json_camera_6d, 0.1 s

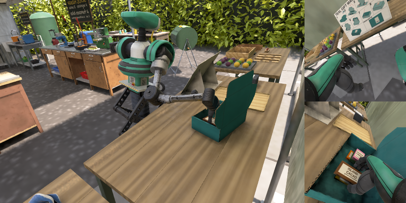R 341 106 955, 4 86 51, 82 -33 48, 61, tips 15 9 124, 21 85 125, 4 85 125, -12 85 121, -28 87 110. L 73 -379 1744, 8 89 45, -93 -9 35, 62, tips 15 -9 124, 21 -85 125, 4 -85 125, -13 -86 122, -27 -88 109. Base. Camera 618, -9 -88 -46
{"right": {"position": [0.341, 0.106, 0.955], "rotation": [-0.578, -0.395, 0.714, 0.815, -0.327, 0.478], "gripper": 0.061, "thumb": [0.015, 0.009, 0.124], "index": [0.021, 0.085, 0.125], "middle": [0.004, 0.085, 0.125], "ring": [-0.012, 0.085, 0.121], "little": [-0.028, 0.087, 0.110]}, "left": {"position": [0.073, -0.379, 1.744], "rotation": [-0.356, 0.449, -0.820, -0.931, -0.092, 0.354], "gripper": 0.062, "thumb": [0.015, -0.009, 0.124], "index": [0.021, -0.085, 0.125], "middle": [0.004, -0.085, 0.125], "ring": [-0.013, -0.086, 0.122], "little": [-0.027, -0.088, 0.109]}, "base": [0.000, 0.000, 0.000]}

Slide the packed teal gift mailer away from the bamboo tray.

{"right": {"position": [0.339, 0.086, 0.945], "rotation": [-0.578, -0.395, 0.714, 0.815, -0.327, 0.478], "gripper": 0.061, "thumb": [0.015, 0.008, 0.124], "index": [0.021, 0.085, 0.125], "middle": [0.004, 0.085, 0.125], "ring": [-0.012, 0.085, 0.122], "little": [-0.027, 0.087, 0.110]}, "left": {"position": [0.073, -0.379, 1.744], "rotation": [-0.356, 0.449, -0.820, -0.931, -0.092, 0.354], "gripper": 0.062, "thumb": [0.015, -0.008, 0.124], "index": [0.021, -0.085, 0.125], "middle": [0.004, -0.086, 0.125], "ring": [-0.013, -0.087, 0.122], "little": [-0.027, -0.088, 0.109]}, "base": [0.000, 0.000, 0.000]}
